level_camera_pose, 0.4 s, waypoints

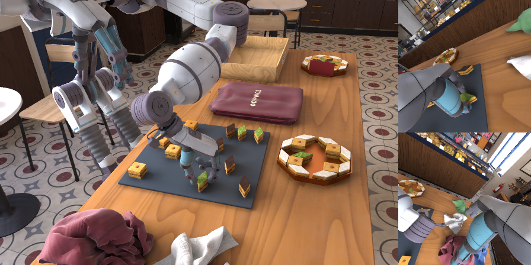R -210 246 630, 0 100 0, 79 0 -61, 119, tips 21 -14 152, 30 130 154, 6 130 155. L -19 615 717, 0 100 -1, -100 0 -9, 12, tips 21 -35 154, 23 -82 155, 9 -54 93. Base. Camera 652, -2 54 84, 100 5 0
R448562408500600500579500439119t500500500i500500500m500500500 L495654429500600499400500491012t500500500i500500500m500500500 B500500500

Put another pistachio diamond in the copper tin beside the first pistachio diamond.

L495652429500600499400500491000t501495498i501507498m500501496
